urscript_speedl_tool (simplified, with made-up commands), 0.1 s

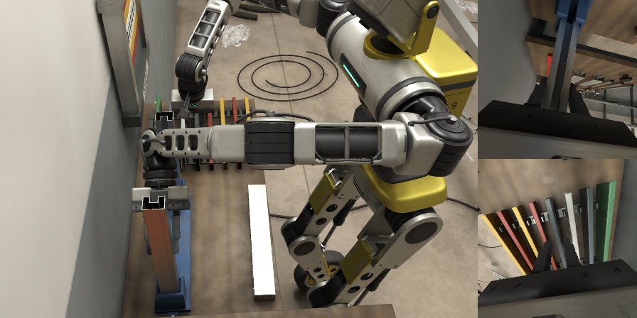R -121 941 1043, -1 100 9, -100 0 -6, 24. L -151 840 573, 5 62 -78, 100 0 6, 40. Base. Camera 1790, 0 72 70, 100 0 0

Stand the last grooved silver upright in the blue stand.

right: speedl(in_tool([0.000, 0.000, 0.000, 0.00, 0.00, 0.00]), a=5)
right: rq_move(199)
left: speedl(in_tool([0.068, 0.002, 0.049, 0.00, 0.00, 0.00]), a=5)
left: rq_move(254)
set_base([0.000, 0.000, 0.00])
